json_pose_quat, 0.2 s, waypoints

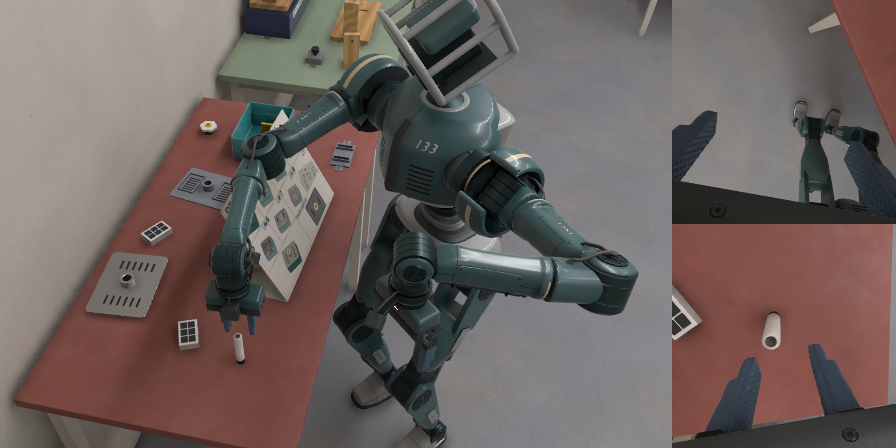R 551 23 141, -2 1 -100, -74 68 2, 42. L 393 341 341, 0 0 -100, 0 -100 0, 110. Base. Camera 885 821 1268, -42 -58 -70, -83 56 3
{"right": {"position": [0.551, 0.023, 0.141], "rotation": [0.009, 0.402, -0.916, -0.009], "gripper": 0.042}, "left": {"position": [0.393, 0.341, 0.341], "rotation": [0.001, 1.000, 0.001, 0.000], "gripper": 0.110}, "base": [0.000, 0.000, 0.000]}

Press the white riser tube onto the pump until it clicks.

{"right": {"position": [0.551, 0.022, 0.141], "rotation": [0.008, 0.402, -0.915, -0.010]}}
